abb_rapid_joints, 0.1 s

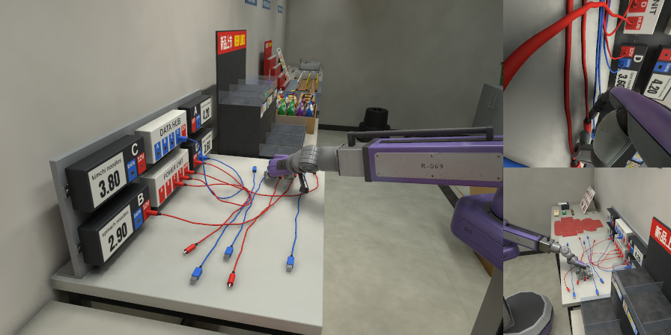R joints 49 76 55 -49 -27 -10, 424 -573 854, -36 -71 -60, 91 -42 -4, 7, tips 18 29 104, 18 66 105, 6 36 86, -9 31 78, -18 32 70. Torso joints 618. Base. Camera 758 489 1354, -19 -90 -39, -98 20 2
MoveAbsJ [48.9,76.2,54.8,-48.7,-27.3,-9.6], vmax, fine, tool0;
g_MoveTo 7.2;
Set_thumb [17.7,28.8,103.8];
Set_index [17.9,66.2,104.9];
Set_middle [6.5,35.9,86.5];
Set_ring [-8.7,31.3,78.4];
Set_little [-18.3,31.9,70.1];
Set_torso [618.4];
Set_base [0.0,0.0,0.0];

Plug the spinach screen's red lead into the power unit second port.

MoveAbsJ [48.9,76.2,54.4,-48.7,-27.2,-9.5], vmax, fine, tool0;
g_MoveTo 6.7;
Set_thumb [17.2,28.7,103.9];
Set_index [17.4,66.8,104.9];
Set_middle [6.4,35.6,86.3];
Set_ring [-8.7,30.9,77.4];
Set_little [-18.0,31.9,70.1];
Set_base [0.0,-0.1,0.0];
